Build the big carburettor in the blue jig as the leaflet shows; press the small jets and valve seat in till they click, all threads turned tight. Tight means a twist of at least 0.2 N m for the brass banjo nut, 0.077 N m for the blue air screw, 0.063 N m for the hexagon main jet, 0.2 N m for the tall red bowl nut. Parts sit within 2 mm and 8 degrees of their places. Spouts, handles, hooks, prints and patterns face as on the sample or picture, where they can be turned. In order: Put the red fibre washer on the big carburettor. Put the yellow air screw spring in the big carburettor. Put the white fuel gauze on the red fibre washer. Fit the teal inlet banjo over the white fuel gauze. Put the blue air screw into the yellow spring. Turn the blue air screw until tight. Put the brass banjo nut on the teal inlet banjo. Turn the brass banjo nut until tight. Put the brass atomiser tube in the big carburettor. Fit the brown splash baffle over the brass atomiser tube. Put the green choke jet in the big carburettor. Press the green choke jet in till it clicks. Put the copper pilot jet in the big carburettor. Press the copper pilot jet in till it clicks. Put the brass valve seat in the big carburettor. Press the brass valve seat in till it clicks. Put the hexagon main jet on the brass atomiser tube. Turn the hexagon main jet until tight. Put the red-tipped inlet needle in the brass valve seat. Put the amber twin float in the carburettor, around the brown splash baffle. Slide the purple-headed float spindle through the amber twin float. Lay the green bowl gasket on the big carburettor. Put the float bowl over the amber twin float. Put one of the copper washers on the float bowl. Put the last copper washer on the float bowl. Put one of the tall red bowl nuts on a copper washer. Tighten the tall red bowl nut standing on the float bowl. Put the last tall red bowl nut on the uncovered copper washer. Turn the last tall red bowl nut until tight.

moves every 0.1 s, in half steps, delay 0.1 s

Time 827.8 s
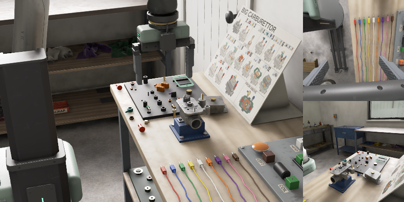C526 R505621519500600500597500526110e427566564

hold
R497500515500506500500
R492500540500516500500
R486500564500524500500
R482502582500532500500
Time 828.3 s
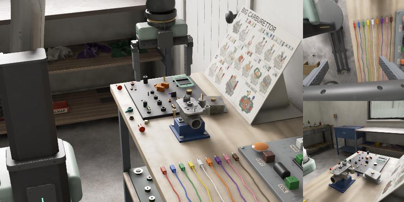C526 R504621525500600500598500518110e424566564

R481502592500536500500
R482500593500536500500
R482500593500536500500
R482502593501538502500
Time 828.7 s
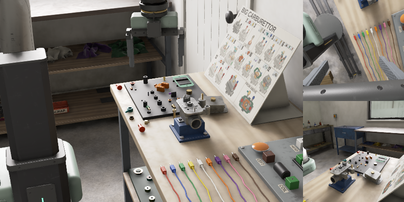C526 R500621545500600499600500492110e412565562

R482502593503538501500
R482502593502536499500
R479500593500536500500
R482500593501536502500
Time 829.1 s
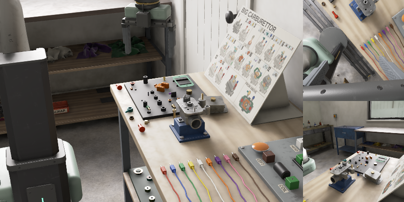C526 R496621566501600500593499464110e406565560

R482502593501536502500
R481502592500536500500
R482502593502538499500
R482502593502538499500
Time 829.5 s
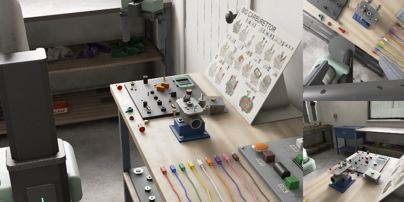C526 R492622586500600499580499440110e405565560

R482500593500536500500
R482500593501536502500
R482502593503536501500
R481502592502536499500
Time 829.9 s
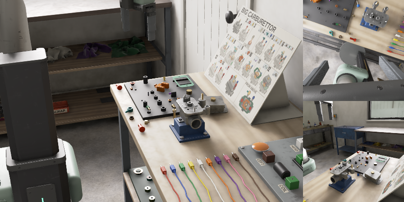C526 R488622607500600500560500420110e408565563

R481500592500536500500
R482502593500538500500
R484502585502534499500
R486502568502526499500
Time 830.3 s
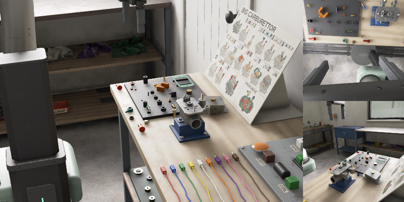C526 R483622630500600500533499406110e414565571

R491500543501518502500
R496500518
R499500503
hold
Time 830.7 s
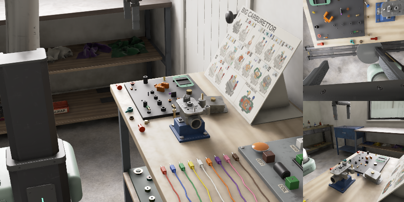C526 R482622635500600500526500403110e417565573

hold
R500502504
R499508516500498500500
R497522529500496500500
R496540539500494500460
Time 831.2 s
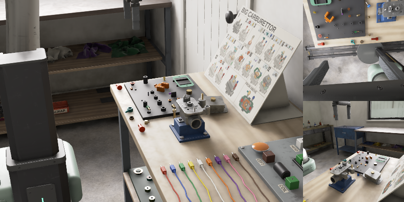C526 R482623637500600500526500404110e417565574

R495560550500492500460
R497574558500492500460
R494582562500492500500
R494582565502492499500e537512539
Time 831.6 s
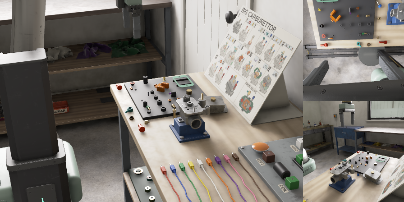C526 R481635647499600500532500405110e422567580

R494584565502490499500e540516542
R496582561502490499460e540518546
R495582564502490499462
R494584565500492500500
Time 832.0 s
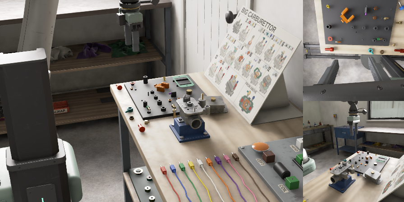C526 R480654661500600500538500408064e431570590

R494584565500492500500
R495582564502490499500
R495580559502490499500
R494580557500492500500
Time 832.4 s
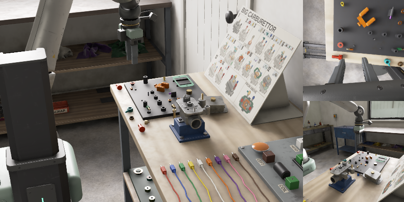C526 R478672676500600500545500410035e439577603

R497570549500494500500
R498556535502494499500
R499542519502496499500
R498530508
